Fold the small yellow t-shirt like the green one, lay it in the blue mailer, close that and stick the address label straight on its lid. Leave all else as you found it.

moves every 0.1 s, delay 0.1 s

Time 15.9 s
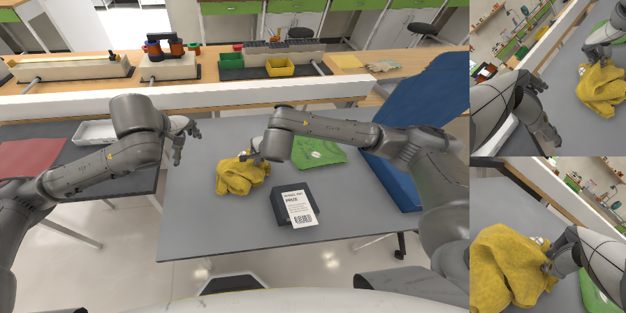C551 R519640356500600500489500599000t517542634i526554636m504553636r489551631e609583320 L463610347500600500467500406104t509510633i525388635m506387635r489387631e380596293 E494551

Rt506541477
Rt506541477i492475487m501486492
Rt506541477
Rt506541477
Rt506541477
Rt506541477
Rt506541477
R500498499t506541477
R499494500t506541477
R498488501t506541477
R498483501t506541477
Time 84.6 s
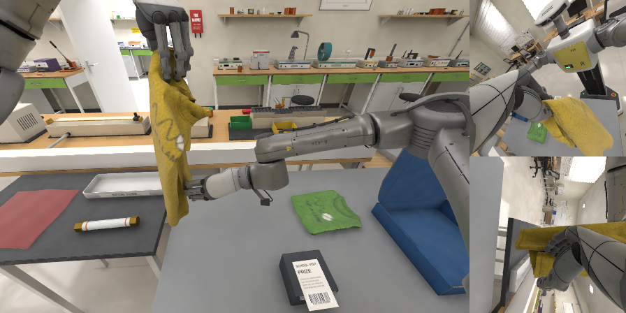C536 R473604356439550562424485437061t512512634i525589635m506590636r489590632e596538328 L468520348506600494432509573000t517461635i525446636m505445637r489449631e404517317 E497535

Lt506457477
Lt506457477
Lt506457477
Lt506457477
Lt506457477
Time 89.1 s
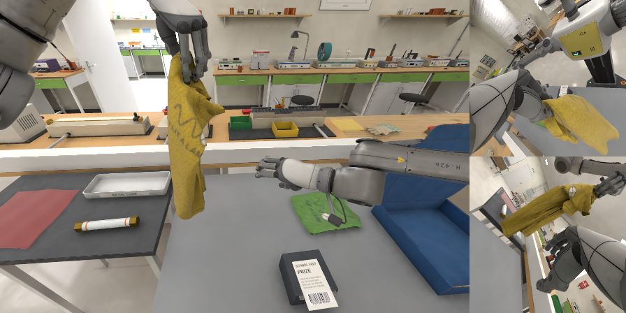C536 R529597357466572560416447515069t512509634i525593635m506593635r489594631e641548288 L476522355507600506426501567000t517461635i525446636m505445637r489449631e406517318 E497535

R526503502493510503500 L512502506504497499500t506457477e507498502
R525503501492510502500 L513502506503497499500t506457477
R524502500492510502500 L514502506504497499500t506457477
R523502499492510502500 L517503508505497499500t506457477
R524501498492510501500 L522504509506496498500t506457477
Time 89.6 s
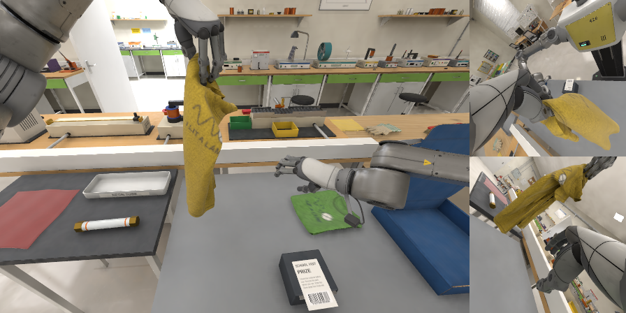C536 R544600357473579555424447539069t512509634i525593635m506593635r489594631e646545278 L484524360508599513422498563000t517461635i525446636m505445637r489449631e409517320 E497535

R525501497492510500500 L526505510506496498500t506457477
R524501496492509500500 L529506511506496498500t506457477
R523501495492509501500 L531506511506496498500t506457477e519499505
R522501495492510501500 L532506511507496498500t506457477i492525487
R521501495492510501500 L532506510507495499500t506457477
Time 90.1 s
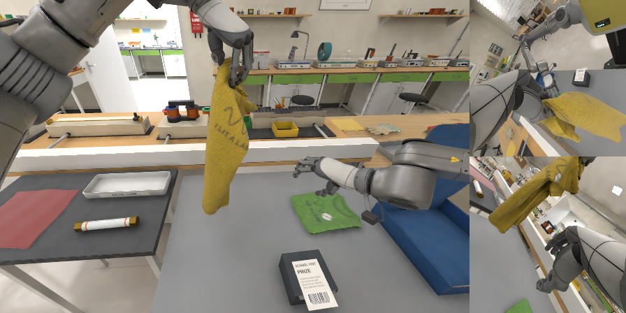C536 R558601356481587546434454560069t512509634i525593635m506593635r489594631e648538269 L500527367509597524417494556000t517461635i526446636m505445637r489449631e418517322 E497535

R518500496492509500500 L531506510506495498500t506457477
R516499497492509500500 L529505509506496498500t506457477
R514498498491510499500 L527505508505497497500t506457477
R513498498491509499500 L526505508504497497500t506457477
R513498498492509499500 L525505508504497497500t506457477e519501503
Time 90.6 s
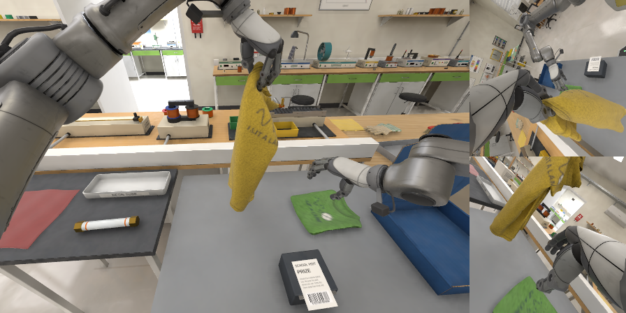C535 R568601354488593534447465577069t512509634i525593635m506593635r489594631e648533264 L517531374510594533413492549000t517461635i526447635m505445637r489449631e428518325 E497535

R513498499492509498500 L525505507504497497500t506457477e518500502
R512498498491509498500 L525505506504497497500t506457477
R511497498491509498500 L525504507504496497500t506457477
R510497499491509499500 L525504506504497497500t506457477
R509497500491509499500 L524504506504497497500t506457477
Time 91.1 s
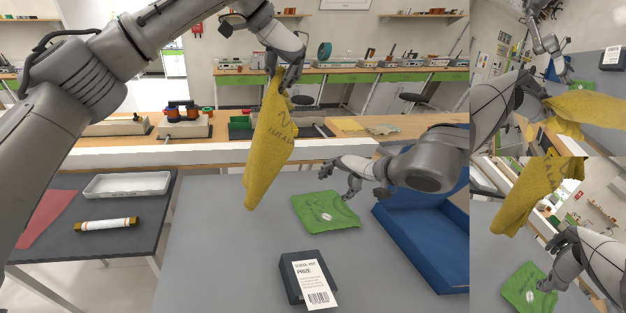C536 R576601353495598520461480590069t512509634i525593635m506593635r489594631e648531263 L532534379512591540410493543000t517461635i526447635m505445637r489449631e438518326 E497535

R508497500492509498500 L524504506504497497500t506457477
R507496500492509498500 L523504505504497497500t506457477
R506496499492508498500 L521504504504497498500t506457477
R504496500494507498500 L518503503503497498500t506457477
R502497500495505499500 L513502501503498498500t506457476
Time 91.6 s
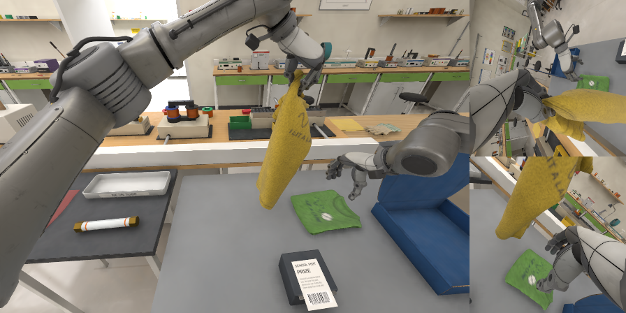C536 R581600353499600504476496597069t512509634i525593635m506593635r489594631e647532266 L545536383513588546408494538000t517461635i526447635m505445637r489449631e448520326 E497535

R500497499496504499500 L507501500t506457476e507500499
L503500499t506457477
Lt506457477
R499499499 Lt506457477
Lt506457477
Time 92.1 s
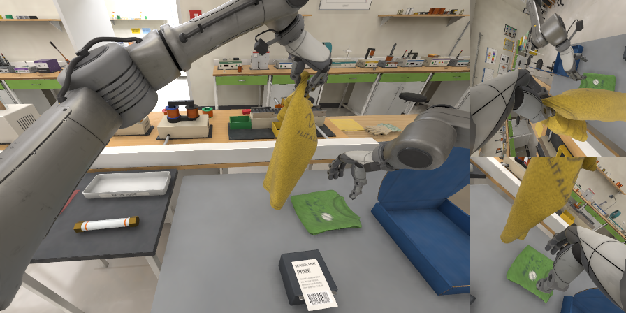C536 R581599353500600500481500598069t512509634i525593635m506593635r489594631e647532268 L548537384514587548407495537000t517461635i526447635m505445637r489449631e451520326 E497535

Lt506457477
Lt506457477
L497499498t506457477
R498499499 Lt506457477
Lt506457477
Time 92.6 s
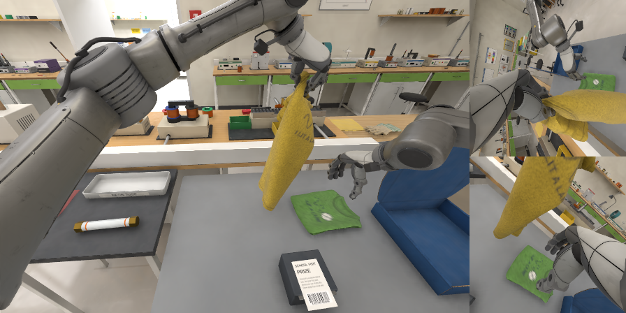C536 R581600353500600500481500598069t512509634i525593635m506593635r489594631e647532268 L548537384514587548407495537000t517461635i526447635m505445637r489449631e450520326 E497535

L498498499t506457477
Lt506457477
Lt506457477
L499499498t506457477
Lt506457477 E500502
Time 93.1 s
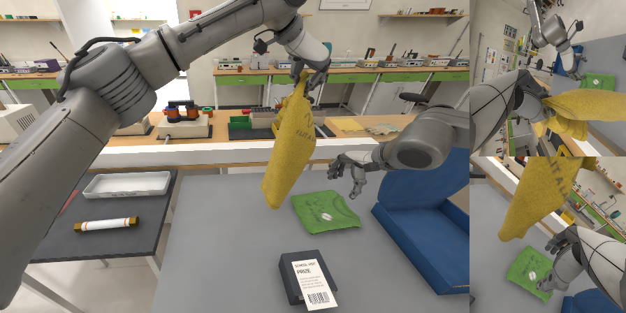C536 R581600353500600500481500598069t512509634i525593635m506593635r489594631e646532268 L548537384514587548407495537000t517461635i526447635m505445637r489449631e450520326 E497535

Lt506457477 E500515
Lt506457477 E500536
Lt506457477 E500553
Lt506457477 E500550
Lt506457477
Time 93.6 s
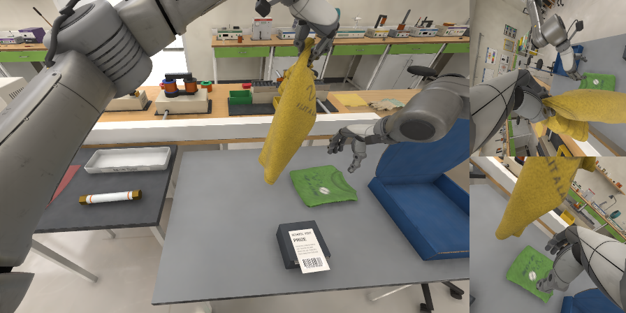C544 R581597355500600500481500598069t512509634i525593635m506593635r489594631e647529270 L548534385514587548407495537000t517461635i526447635m505445637r489449631e450517328 E497544

Lt506457477
Lt506457477
Lt506457477
Lt506457477
Lt506457477
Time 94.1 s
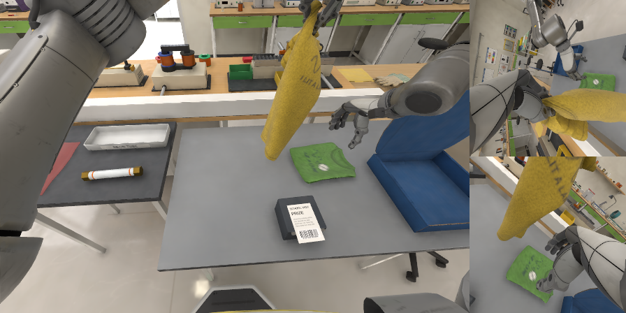C549 R581595356500600500481500598069t512509634i525593635m506593635r489594631e647528271 L548533386514587548407495537000t517461635i526447635m505445637r489449631e450516329 E497549

Lt506457477
Lt506457477
Lt506457477
Lt506457477
Lt506457477
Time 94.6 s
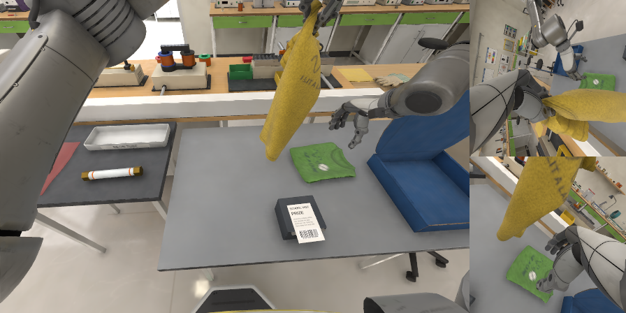C549 R581595356500600500481500598069t512509634i525593635m506593635r489594631e647528271 L548533386514587548407495537000t517461635i526447635m505445637r489449631e450516329 E497549

Lt506457477
Lt506457477
Lt506457477
Lt506457477
Lt506457477
Lt506457477
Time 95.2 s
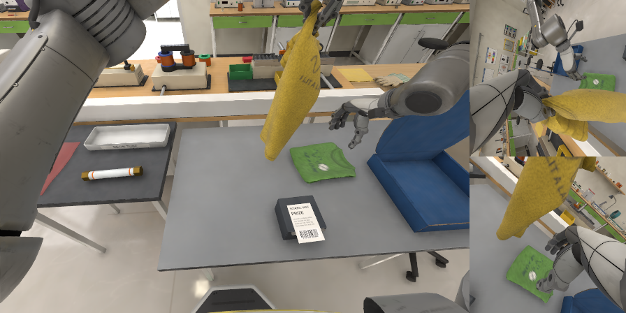C549 R581595356500600500481500598069t512509634i525593635m506593635r489594631e647528271 L548533386514587548407495537000t517461635i526447635m505445637r489449631e450516329 E497549

Lt506457477
Lt506457477
Lt506457477
Lt506457477
Lt506457477
Lt506457477
Lt506457477
Lt506457477
L498500498t506457477
L497505497t506457477
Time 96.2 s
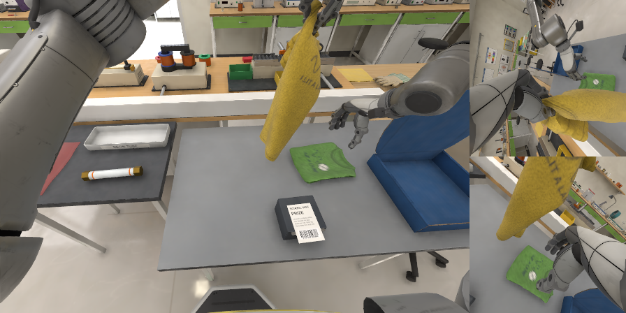C549 R581595356500600500481500598069t512509634i525593635m506593635r489594631e647528271 L548533386514587548407495537000t517461635i526447635m505445637r489449631e450516329 E497549

L496510496500501501500t506457477
L495516495499503502500t506457477
L493520494499504502500t506457477
L491523493499504502500t506457477
L490525492499505502500t506457477
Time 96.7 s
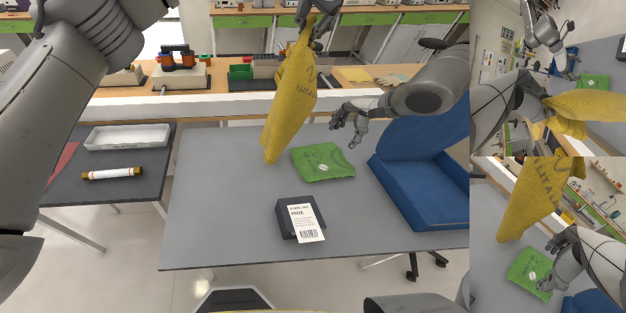C549 R581595356500600500481500598069t512509634i525593635m506593635r489594631e646528271 L546540385514587546409493540000t517461635i526447636m505445637r489449631e447520330 E497549

L489524492499505502500t506457477e490512503
L488522492t506457477
L485520492499502501500t506457477
L483520492499503500500t506457477
L481519493499502500500t506457477
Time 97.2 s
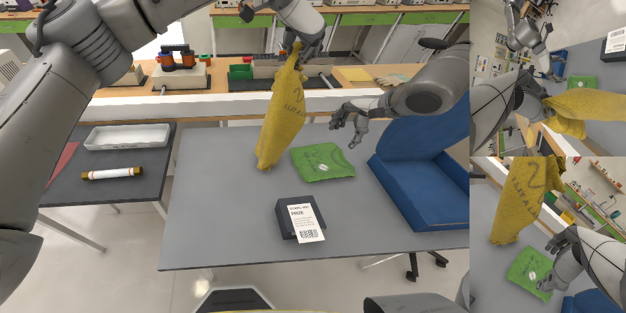C549 R581595356500600500481500598069t512509634i525593635m506593635r489594631e647528271 L541553381514588544412491547000t517461635i526447636m505445637r489449631e439527332 E497549

L480519493498502500500t506457477
L479518492498502500500t506457477
L478517492499502500500t506457477
L476517492499502500500t506457477
L476517492499502500500t506457477
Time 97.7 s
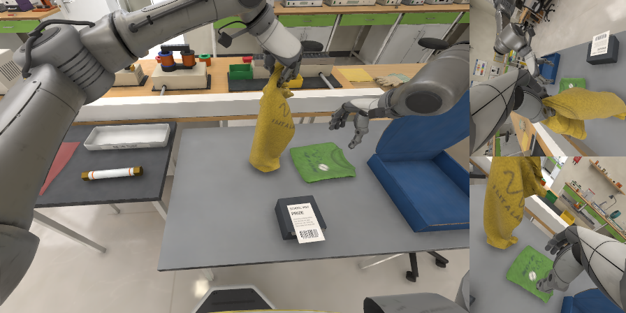C549 R581595356500600500481500598069t512509634i525593635m506593635r489594631e647528271 L530564378517589542414492550000t517461635i526447636m505445637r489449631e426536332 E497549

L476517492498502500500t506457477
L476516493498502500500t506457477e480510496
L476516493499502500500t506457477
L476517492499502500500t506457477
L476518492498502500500t506457477
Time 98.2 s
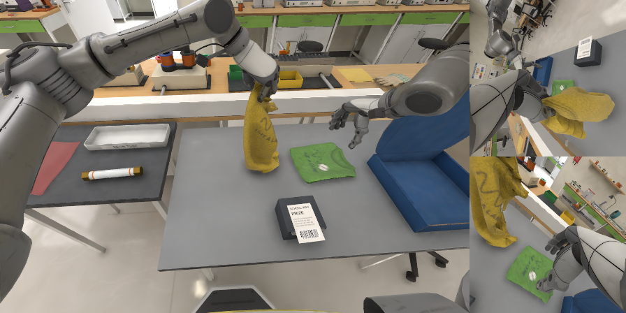C549 R581595356500600500481500598069t512509634i525593635m506593635r489594631e647528271 L517574374519590540416494553000t517461635i526447636m505445637r489449631e413542330 E497549

L477518493t506457477
L478518493499501500500t506457477
L479518493499501499500t506457477
L480519493498500499500t506457477
L480520493498500499500t506457477
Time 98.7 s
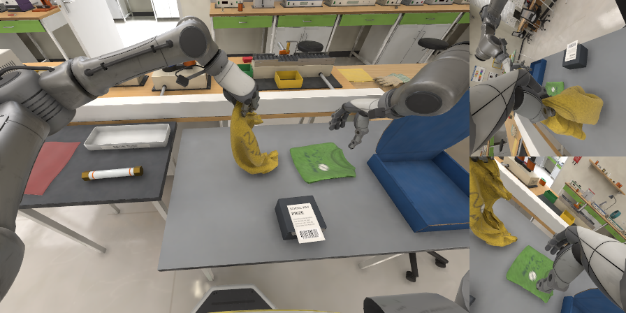C549 R581595356500600500481500598069t512509634i525593635m506593635r489594631e647528271 L506585371520590538417496556000t517461635i526447636m505445637r489449631e401550326 E497549

L480519493499500498500t506457477
L479519493499499498500t506457477e483512490
L479519493498499498500t506457477e483512489
L480520493t506457477e484512489
L480520493499500499500t506457477
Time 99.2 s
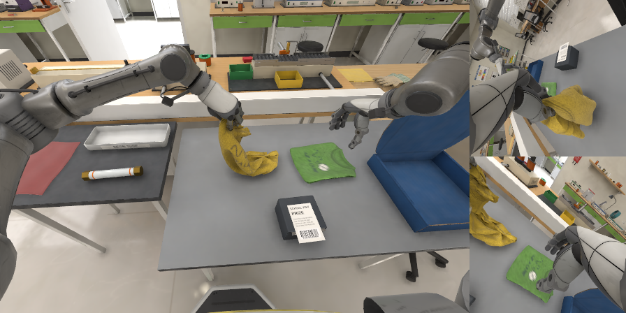C549 R581595356500600500481500598069t512509634i525593635m506593635r489594631e647528271 L495596367523591535416500555000t517461635i526447636m505445637r489449631e391558320 E497549

L480519493499500498500t506457477
L480519494498500498500t506457477
L480520493t506457477
L479520493499500499500t506457477
L479519493499499498500t506457477
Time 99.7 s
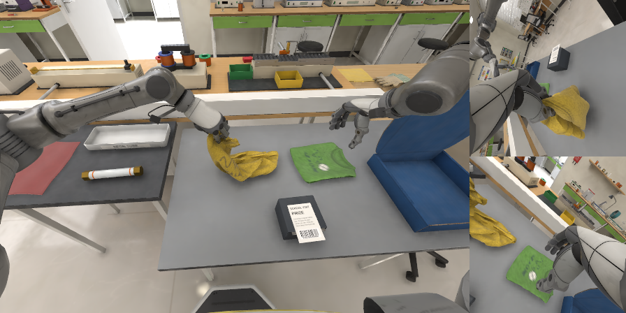C549 R581595356500600500481500598069t512509634i525593635m506593635r489594631e647528271 L485607364526591533416504555000t517461635i526447636m505445637r489449631e382565313 E497549

L480519493498499498500t506457477
L480519493498500498500t506457477
L479519493499499498500t506457477
L479519493499498499500t506457477e487507485
L479518492498497499500t506457477e488506485
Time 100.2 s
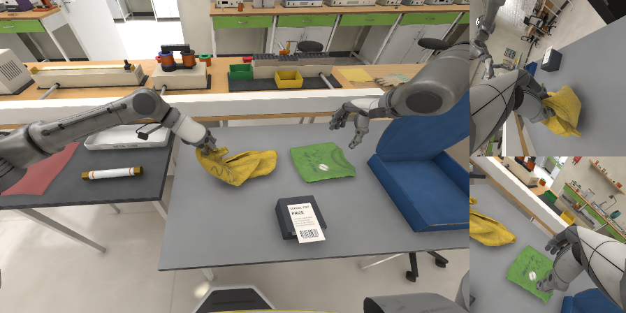C549 R581595356500600500481500598069t512509634i525593635m506593635r489594631e647528271 L474618361529590531416508553000t517461635i526447636m505445637r489449631e374571304 E497549

L479518492498497498500t506457477e489508485
L479519492498498498500t506457477e489507485
L479518493499498499500t506457477
L479517493499497499500t506457477
L479517492498497498500t506457477
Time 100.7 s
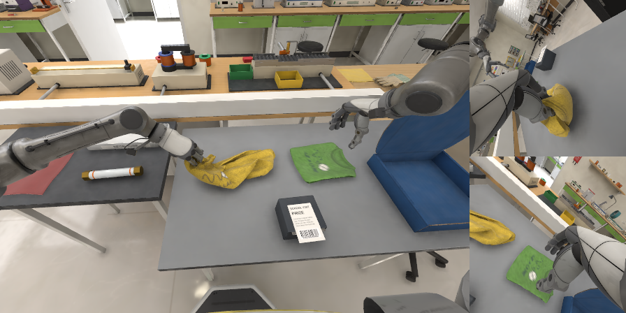C549 R581595356500600500481500598069t512509634i525593635m506593635r489594631e647528271 L463629357530591530414512549000t517461635i526447636m505445637r489449631e367574295 E497549

L481516492498498498500t506457477
L483514493499498499500t506457477
L487511495499498500500t506457477
L492507497t506457477
L496503498t506457477
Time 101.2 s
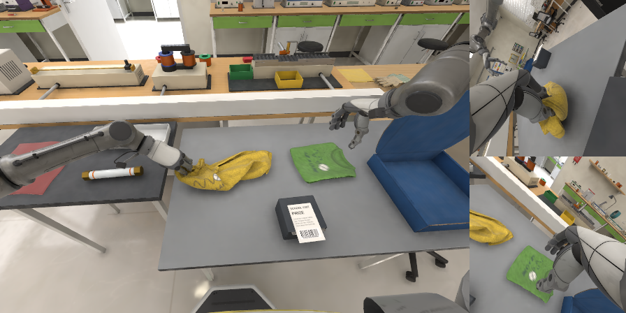C549 R581595356500600500481500598069t512509634i525593635m506593635r489594631e647528271 L453637354531591529412516545000t517461635i526447636m505445637r489449631e363578288 E497549

Lt506457477
Lt506457477
L500498499500500499500t506457477
Lt506457477
Lt506457477
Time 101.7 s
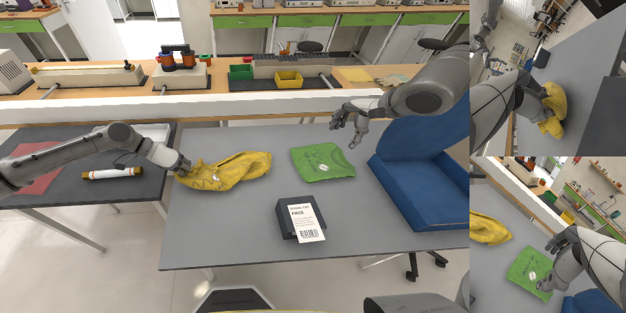C549 R581595356500600500481500598069t512509634i525593635m506593635r489594631e647528271 L452638354531591529412516544000t517461635i526447636m505445637r489449631e362578287 E497549

Lt506457477
Lt506457477
L500500499t506457477
L501500500t506457477
Lt506457477
L500499499t506457477
Lt506457477
Lt506457477
Lt506457477
Lt506457477
Lt506457477
Lt506457477
Lt506457477
Lt506458478i492523488m500514492r499499500
Lt503474488i496510495m501502496r499490501
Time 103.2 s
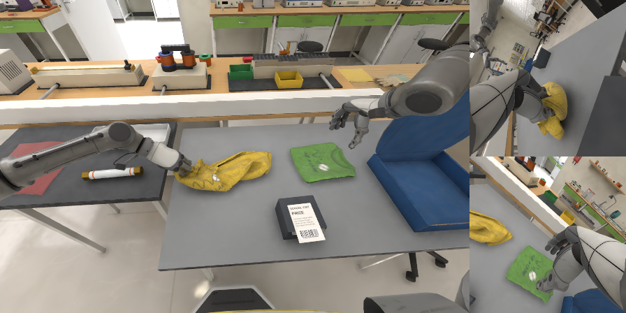C549 R581595356500600500481500598069t512509634i525593635m506593635r489594631e647528271 L453638354531591529412516544000t517461635i526447636m505445637r489449631e363578287 E497549

Lt498503498i501486501m501486500r499475502
Lt496524500i501471500m499471499r500471501
Lt495529500i501470499m499472499r501474499
Lt496524500i499477499r501486498
Lt499508499i498491499m500494499
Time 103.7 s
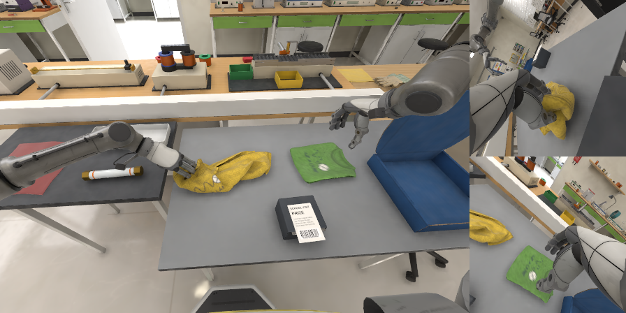C549 R581595356500600500481500598069t512509634i525593635m506593635r489594631e647528271 L453638354531591529412516544040t514477635i527422636m507420636r488420633e363578287 E497549

Li498499500m500499500
Lt500499500
hold
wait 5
R494500502500499500500t500502500i500497500m500498500r500498500 L498494497t500502500i500497500m500498500r500497500
R486502505500498500500t500503500m500499500r500496500 L495488495t500503500i500496500m500497500r500496500
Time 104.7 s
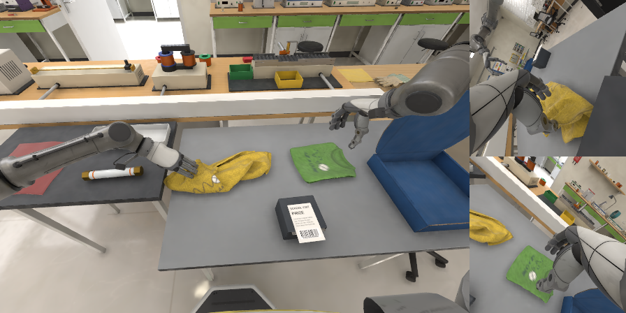C549 R581595356500600500481500598069t512509634i525593635m506593635r489594631e647528271 L453638354531591529412516544055t513485634i525414635m506414635r489413631e363578287 E497549

R478504509501497500500t501517499i499490500m500495500 L492483493
R473506512501496500500t500501500i500498500m500498500r500498500e491508529 L491479491
R470507514500495500500t500509499i500494500m500496500e488509533 L491476491
R470506514500495500500t499493500i500503500m501500500e487513533 L492475492
R475506513501495500500m501500500 L494479494499498500500
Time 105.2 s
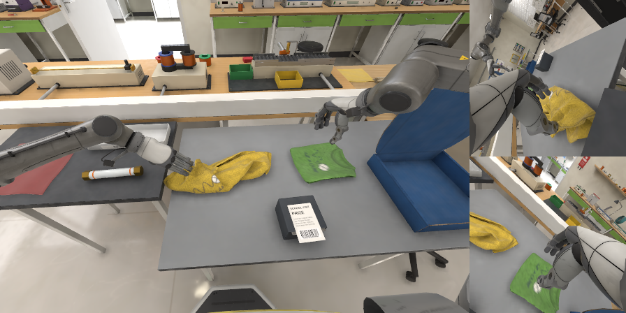C549 R571598361500600500476500597055t513517634i525587635m506590635r489591631e643532284 L450630351531590529412516544061t512488634i525410635m506411635r489410631e358572283 E497549

R482505511501495501500m500501500 L496483496499496500500
R487504510501496501500 L499486497497493499500
R489504509501497500500 L500487499496490499500e497489498
R489505509502497500500 L501488501496489499500
R490505509502497501500 L501489502496489499500
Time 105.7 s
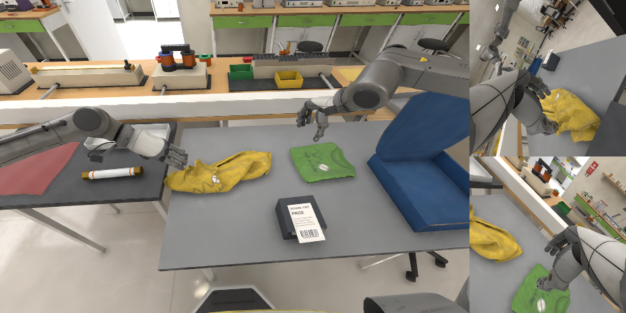C549 R560601369500600500467500594061t512512634i525589635m507590635r489591631e638537294 L447619349529592529408518534061t512488634i525410635m506411635r489410631e355565280 E497549

R491504509501497501500 L501489501496488499500
R492504509501498501500 L501490502496488499500
R491504508501498501500 L501490502496488499500
R492504508501497500500 L501491503496488499500
R493504508501497500500 L501491504496489499500
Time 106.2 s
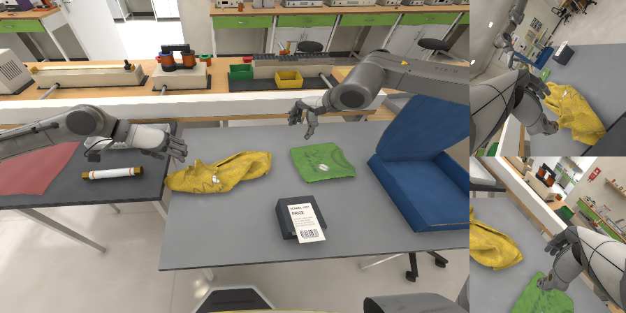C549 R555604374498600502462497592061t512512634i525589635m507590635r489591631e635541300 L448614351523593527403521511061t512488634i525410635m506411635r489410631e354560278 E497549

R493503507502497500500 L501491505496489499500
R493503507502498501500 L502491506496488499500
R494503507501498501500 L502492506496488499500
R494503506501497500500 L503493507496488499500
R494504506501497500500 L503493509496489499500
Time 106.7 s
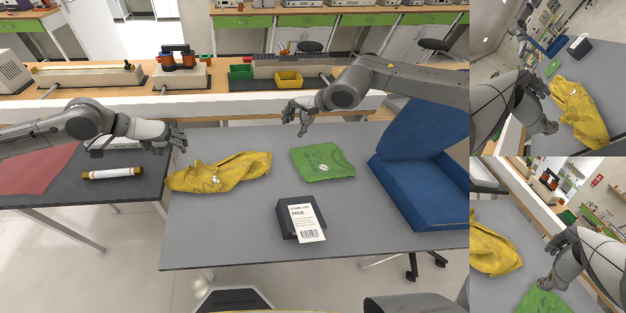C549 R551607379497600504457496590061t512512634i525589635m507590635r489591631e633544304 L448610354519595523404523487061t512488634i525410635m506411635r489410631e354557278 E497549

R495503506501497501500 L503493510496489499500e504499508
R496502505501498501500 L503494511496488500500e503499507
R497502504501498500500 L503495511497488500500e505502509
R497503503501497500500 L504495512497488499500
R497502503502497501500 L505495514496488499500
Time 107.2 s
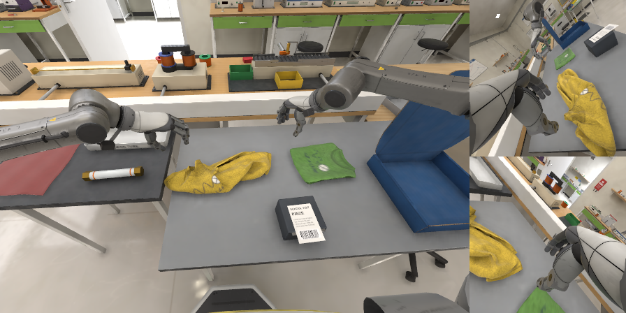C549 R548609383497600505453494588061t512512634i525589635m507590635r489591631e630546306 L449608360515597519409522464061t512488634i525410635m506411635r489410631e355557282 E497549

R497501503502497501500 L505495516496488499500
R498501502501497501500 L505497516496488499500
R499500502 L505497517497489500500
R499500501501498500500 L506497517497490500500
R499500500501497500500 L505498516497490500500
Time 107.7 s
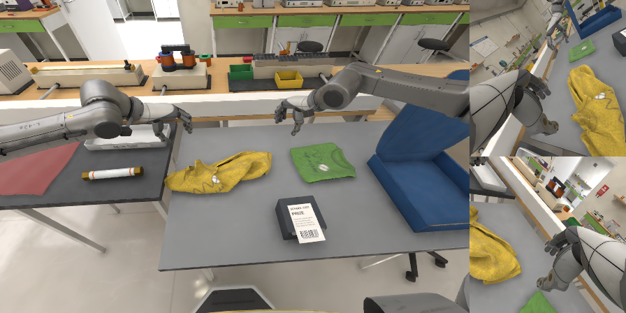C549 R547610385495600507448492585061t512512634i525589635m507590635r489591631e630548307 L452606369513598514420519443061t512488634i525410635m506411635r489410631e360560288 E497549

L505499512498492500500
L504499508499495499500
L501499504
L500499501500499500500
L500499499
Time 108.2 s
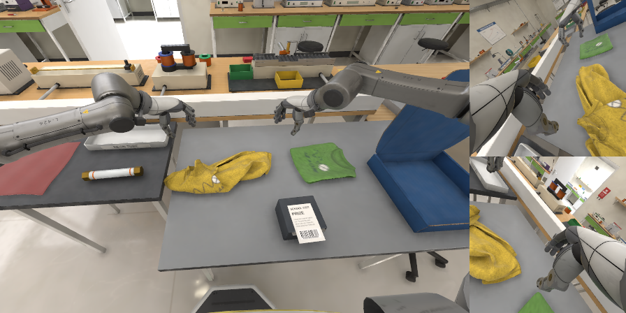C549 R546610385495600507446491584061t512512634i525589635m507590635r489591631e630548307 L454605375513599511428517433061t512488634i525410635m506411635r489410631e363563293 E497549

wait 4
R500499498
hold
hold
hold
B502496500
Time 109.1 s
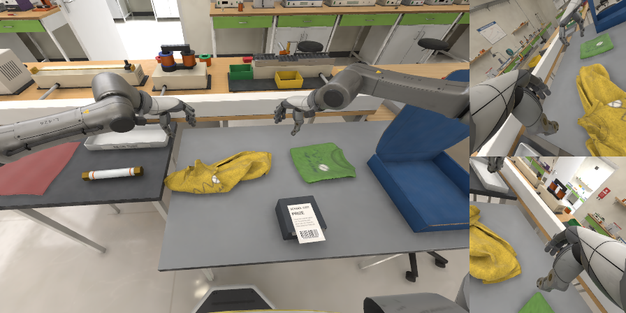C549 R547610385495600507446491584061t512512634i525589635m507590635r489591631e630548307 L454605375512599511428517433061t512488634i525410635m506411635r489410631e364563294 E497549

R500499499 B507485500
B513471500
R505502501500499501500 B518460500
B519457500
R503500500 B517462500
